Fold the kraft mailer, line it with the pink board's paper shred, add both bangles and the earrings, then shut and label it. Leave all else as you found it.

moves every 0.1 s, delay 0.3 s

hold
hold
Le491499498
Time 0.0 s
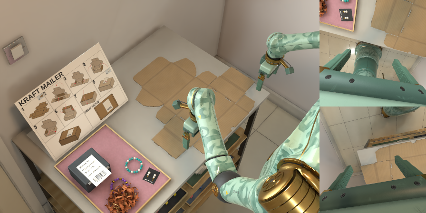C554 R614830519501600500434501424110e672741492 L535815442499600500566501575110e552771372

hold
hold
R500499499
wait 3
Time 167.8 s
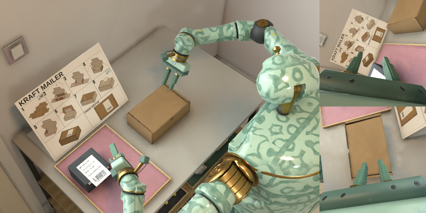C554 R510832514466587463426500567028e599771531 L461825428458534584540590483052e492770319

L492531482492492506500
R500500500 L495521493496496503500
L499507498
hold
hold
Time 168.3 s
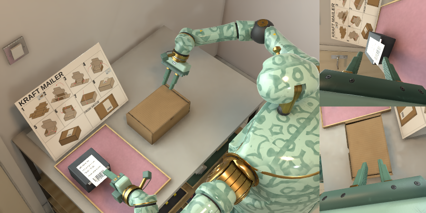C554 R510832514466587463426500568028e599771531 L455839411435542563531591471052e493772319

hold
hold
R500500500 L500499501
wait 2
L500500500
hold
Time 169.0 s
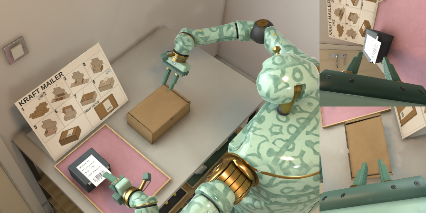C554 R510832514466587463426500568028e599771531 L455839411434542563530591471052e493773319

hold
L488506507500500500496
L478512514500500500492
L480511514
L488507510
L495503505
hold
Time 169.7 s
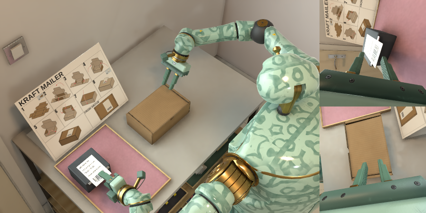C554 R510832514466587463426500568028e599771531 L448843416434542563530591471044e491779322

hold
L501500499500500500460
L501500499500500500460
L500499500500500500464
L500499500
hold
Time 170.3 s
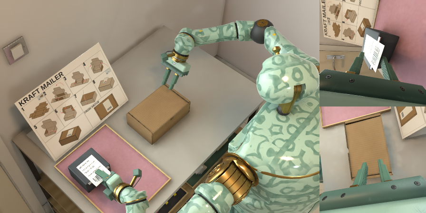C554 R510832514466587463426500568028e599771531 L446844417434542563530591471021e491781323

hold
hold
hold
hold
L500496500
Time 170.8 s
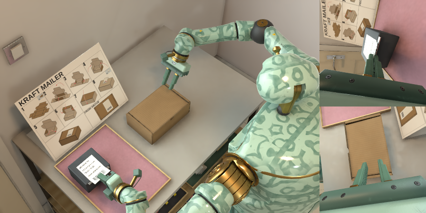C554 R510832514466587463426500568028e599771531 L446844417434542563530591471000e491781323

L500491500
L500484500
L500478500
L498471502
L497466503
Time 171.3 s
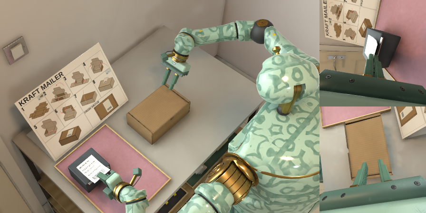C554 R510832514466587463426500568028e599771531 L446840417435542563530591471000e491778322

L496464504
L496468505
L498480503
hold
hold
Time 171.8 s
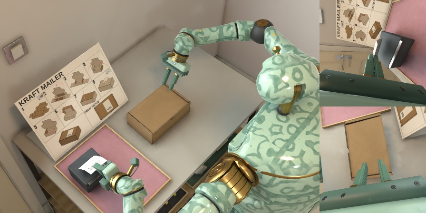C554 R510832514466587463426500568028e599771531 L445823419434542563531591471000e492770320

hold
L514501517501500501500
L529502533502499502500
R500500501 L534503538502499503500
L535504539503500503500
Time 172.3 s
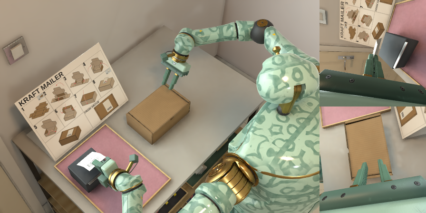C554 R510832514466587464426499568028e599771531 L447822422434541563530591471000e491772321

L535504538503500503500
L534504538503499503500e498544538
L534504538503499503500
L534504538503500503500
L534505538503500503500
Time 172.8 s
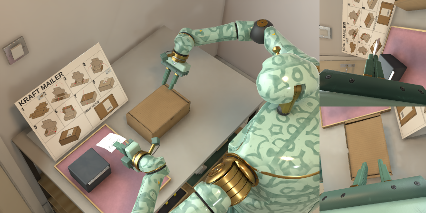C554 R510832515466587464426500568028e599771531 L465824443432535564525594476000e487796338

L534504538503500503500
L535504538502500503500e517532546
L535504538502500503500e519527547
L534504538503500502500e522524544
L534504537503500502500e525520543
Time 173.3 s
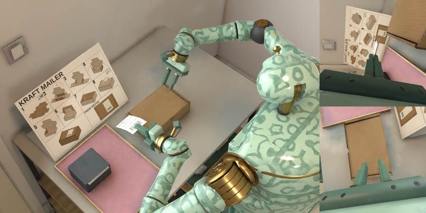C554 R510832515466587464426500568028e599771531 L484827464430528565520596481000e495817362

L535504537503500503500e526515543
L535504538503500503500e526511542
L534504538503500503500e527508541
L531503535502500502500e526504536
L520502521501500501500
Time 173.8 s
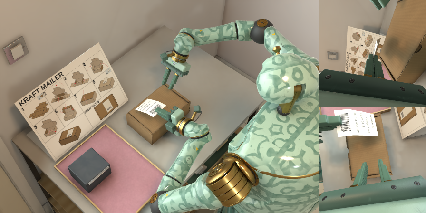C554 R510832515466587464426500568028e599771531 L503829486428520566515598486000e508828386

hold
hold
L499500499500501500500
hold
L500501499
